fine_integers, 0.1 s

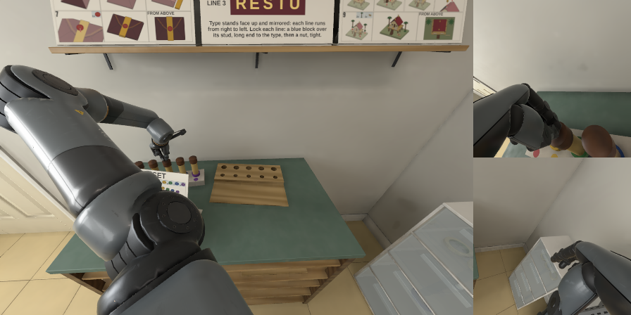R 542 -211 430, 0 1 -100, 100 0 0, 96, tips 17 -13 122, 29 106 123, 6 107 125, -18 107 121. L 210 773 167, 2 3 -100, 19 -98 -2, 0, tips 16 -44 122, 24 -50 124, 6 -47 122, -14 -44 55. Base. Head 52 37. Camera 102 61 637, 49 63 -60, 79 -62 0
54155,-21130,43009,-22206,-22172,-83,9600,1683,-1271,12193,2906,10596,12350,560,10699,12461,-1797,10679,12108,20998,77250,16687,-31044,-2904,-402,0,1590,-4385,12191,2378,-5042,12401,560,-4707,12239,-1365,-4364,5545,0,0,0,9076,6475

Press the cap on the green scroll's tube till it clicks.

54309,-20514,43083,-22226,-22196,-3,9600,1682,-1267,12195,2905,10593,12351,560,10697,12462,-1797,10676,12109,20945,77169,14548,-31271,-2850,-85,0,2189,-7361,10596,2280,-3463,11621,560,-3506,11539,-1365,-4352,5606,-1,0,-2,9071,6474
